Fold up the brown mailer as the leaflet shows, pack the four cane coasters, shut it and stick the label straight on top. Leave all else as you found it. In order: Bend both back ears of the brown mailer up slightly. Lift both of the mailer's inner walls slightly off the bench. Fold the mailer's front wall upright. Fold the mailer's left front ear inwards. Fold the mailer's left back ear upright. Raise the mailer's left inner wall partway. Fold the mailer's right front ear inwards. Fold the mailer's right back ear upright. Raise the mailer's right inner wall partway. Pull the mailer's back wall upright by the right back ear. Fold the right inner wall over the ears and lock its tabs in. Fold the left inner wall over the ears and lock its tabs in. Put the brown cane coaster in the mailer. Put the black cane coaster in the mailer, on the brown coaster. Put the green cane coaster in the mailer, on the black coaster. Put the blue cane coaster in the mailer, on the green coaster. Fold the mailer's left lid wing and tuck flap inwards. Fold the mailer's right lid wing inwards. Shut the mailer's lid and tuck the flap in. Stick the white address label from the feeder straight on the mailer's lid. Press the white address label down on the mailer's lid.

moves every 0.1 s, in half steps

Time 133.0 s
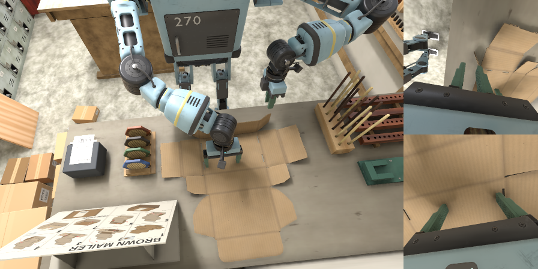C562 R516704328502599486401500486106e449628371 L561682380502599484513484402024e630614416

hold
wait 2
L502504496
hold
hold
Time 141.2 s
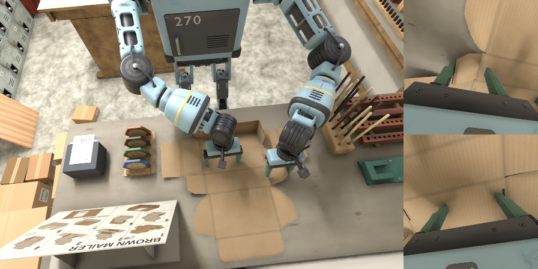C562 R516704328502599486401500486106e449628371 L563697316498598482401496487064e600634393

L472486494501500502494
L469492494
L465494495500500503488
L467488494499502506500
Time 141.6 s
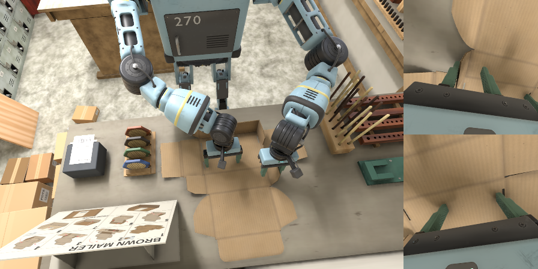C562 R516704328502599486401500486106e449628371 L556695315497598481401494487046e597634391

L472486494499502511494
L471490493498500517500
L469502494499500518495
L469512494498500520500
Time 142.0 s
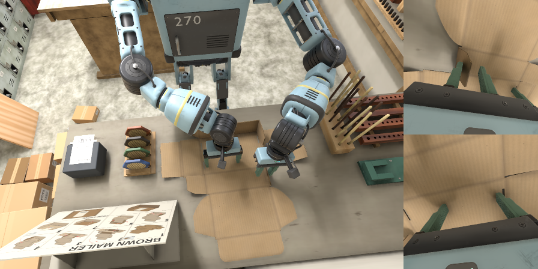C562 R516704328502599486401500486106e449628371 L550693314485597480402482488035e596635391

L473520496498500522500
L479524496498500520500
L481528495500500516500
L483528495500500513500
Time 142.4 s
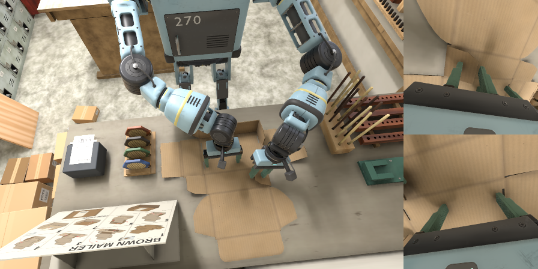C562 R516704328502599486401500486106e449628371 L545698314472594479406469488035e596639392

L489528496498500510500
L495524497499500506500
L497520497e497502500
L499518498e497500500
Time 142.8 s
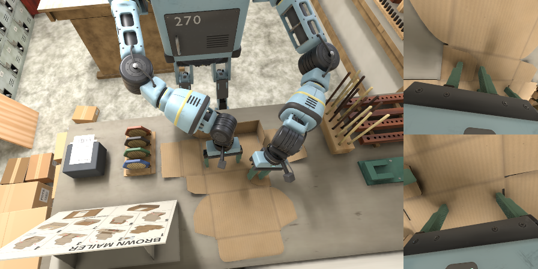C562 R516704328502599486401500486106e449628371 L544701313469593478407466488035e595641393

L502514499502500499510e498502501
L510492500501500492500e506490498
L527468501502500483500
L545450502504500476500
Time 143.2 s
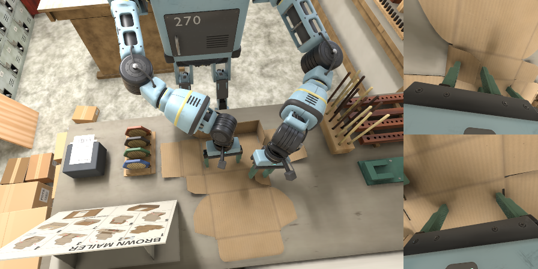C562 R516704328502599486401500486106e449628371 L547696314477595479404474488045e596638392

L548442502503500475500
L543438506502500480500
L543436515501498489540
L544456539491498492540
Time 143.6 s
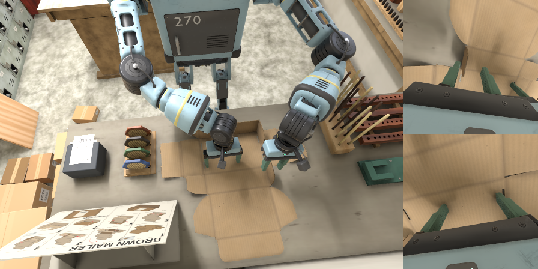C562 R516704328502599486401500486106e449628371 L557682317489597479402486487054e602630392

L548484566481498489540
L552500584476498489540e595496580
L557498593471498490533
L562500599468498490500
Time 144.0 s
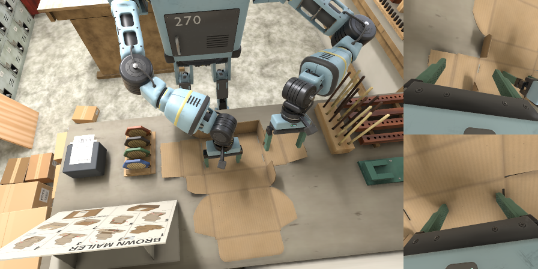C562 R516704328502599486401500486106e449628371 L568681336498591460401493488108e621629409

L564510605468498490500
L560528600470498491500
L551556585474500493500
L537568565479500496500
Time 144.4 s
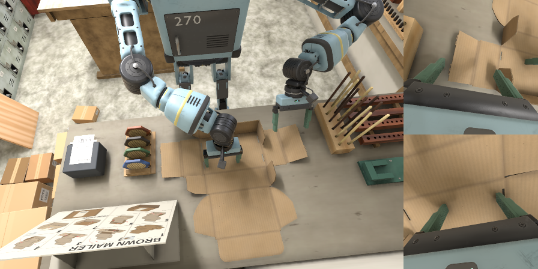C562 R516704328502599486401500486106e449628371 L580689357504581441401496488108e636628434

L519546533487500497500
L506516508
hold
hold
hold
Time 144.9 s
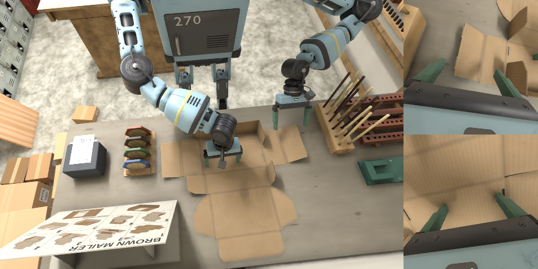C562 R516704328502599486401500486106e449628371 L581692360505578438401497488108e637629439

hold
L501502494
hold
hold
hold
